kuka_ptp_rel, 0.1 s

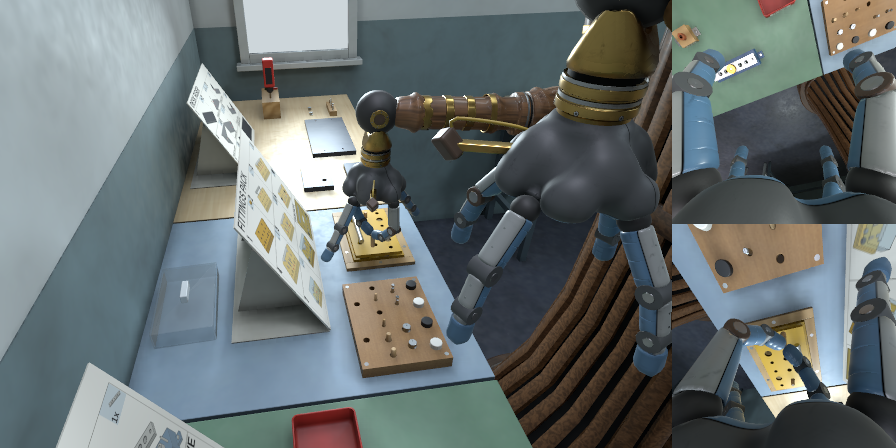R joints 62 -13 -49 101 -9 -92 53, 480 -255 87, 1 1 -100, 38 -93 0, 2, tips 0 -10 163, 129 0 171, 0 11 164, -136 0 166. L joints 71 49 -98 128 52 -109 159, 491 239 362, 0 0 -100, 26 -97 0, 195, tips 0 110 179, 110 0 179, 0 -110 179, -110 0 179. Torso joints 658. Base. Camera 785 516 672, -23 -80 -56, -96 28 -2

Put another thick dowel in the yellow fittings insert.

R: PTP_REL {A1 0.72, A2 0.10, A3 2.11, A4 0.25, A5 0.47, A6 -0.12, A7 -1.06}
R: GRIP(0.1)
